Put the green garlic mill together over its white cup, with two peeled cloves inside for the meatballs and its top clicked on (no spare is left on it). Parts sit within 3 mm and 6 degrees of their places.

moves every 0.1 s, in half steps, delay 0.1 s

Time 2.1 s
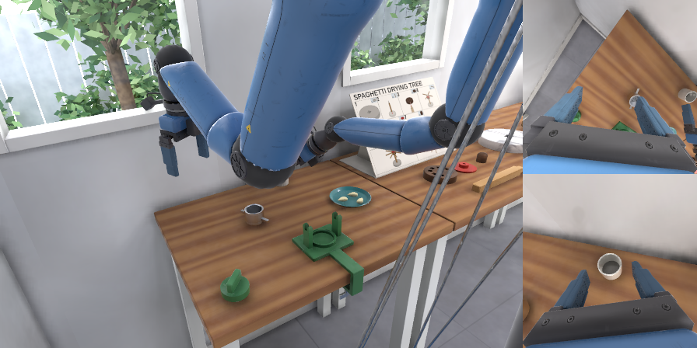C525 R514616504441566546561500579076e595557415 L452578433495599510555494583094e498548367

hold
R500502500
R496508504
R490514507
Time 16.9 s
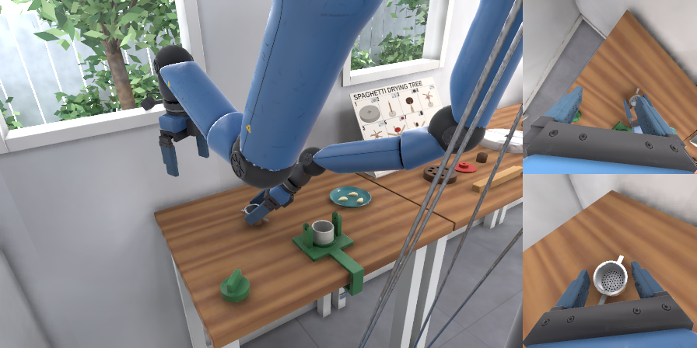C525 R484625451426567510514500599074e592557409 L452578433495599510555494583094e498548367

hold
R500500500500500500500
hold
hold
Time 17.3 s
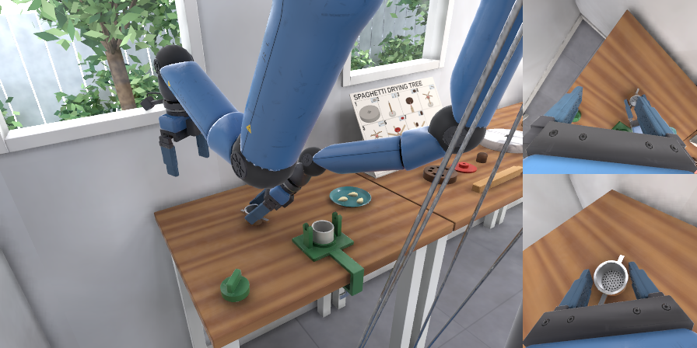C525 R484625451426567510513500599058e592557409 L452578433495599510555494583094e498548367

hold
hold
hold
R500488500
R500476500
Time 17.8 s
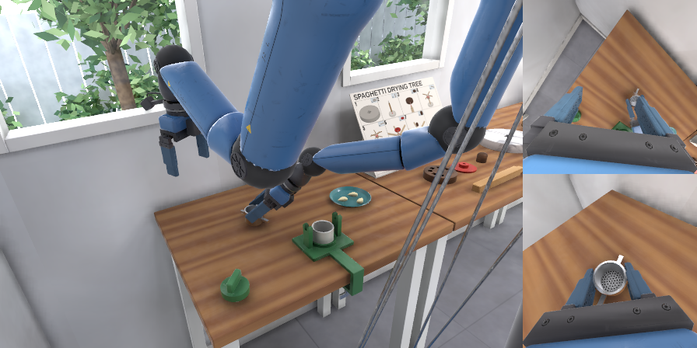C525 R484625451426567510513500599052e592557409 L452578433495599510555494583094e498548367

R501458499500498500500
R507444496500494500500
R518438487500486500500
R531444474500476500500
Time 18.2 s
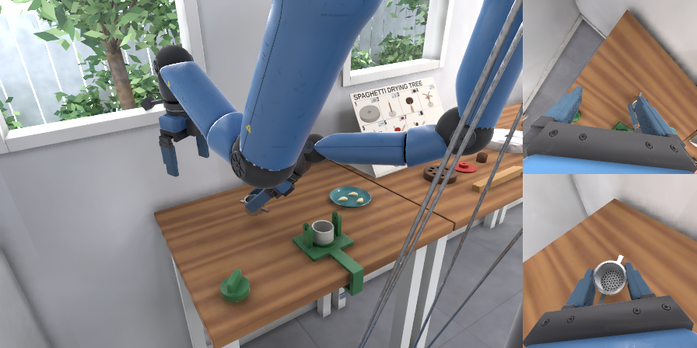C525 R485615450426567508510500599052e595558407 L452578433495599510555494583094e498548367

R547458462499462501500
R559470455499452501500
R566476450500446500500
R568480449500444500500
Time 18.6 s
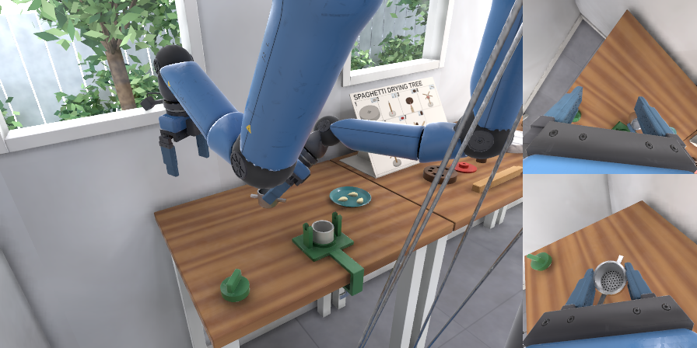C525 R496607442427567485480500598052e602558404 L452578433495599510555494583094e498548367

R568484449499446501500
R568486452499448501500
R571490452500448500500
R572494450500446500500
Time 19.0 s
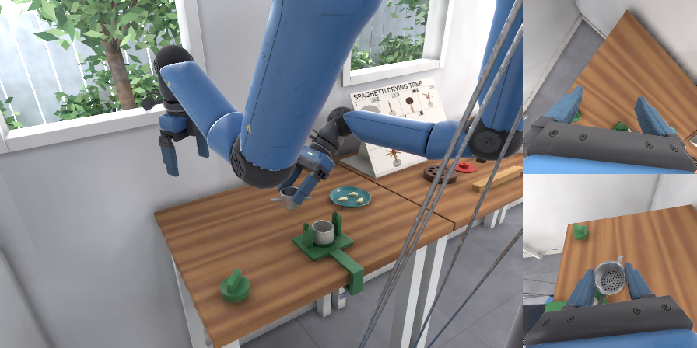C525 R511603431438567458444500583052e606558401 L452578433495599510555494583094e498548367

R569504453499448499500
R562514460499454499500
R547522470499464501500
R531524480500476500500
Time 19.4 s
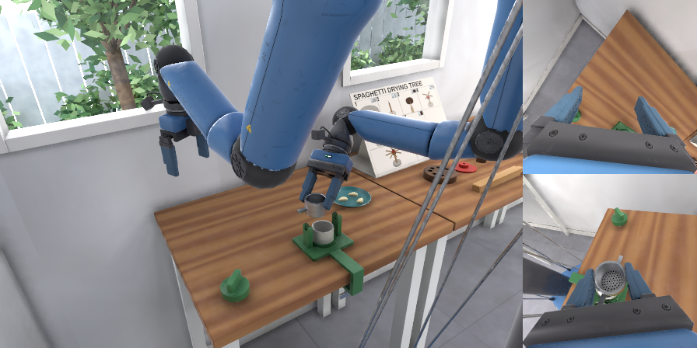C525 R525605422457567439418500558052e606558400 L452578433495599510555494583094e498548367

R516522490499488499500
R506516497
hold
R500502500
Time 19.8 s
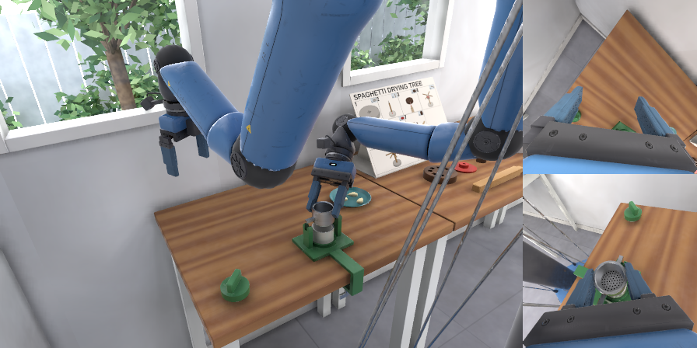C525 R528609420462566435414500551052e606558401 L452578433495599510555494583094e498548367

hold
hold
R500502500
R500504500
R499510501
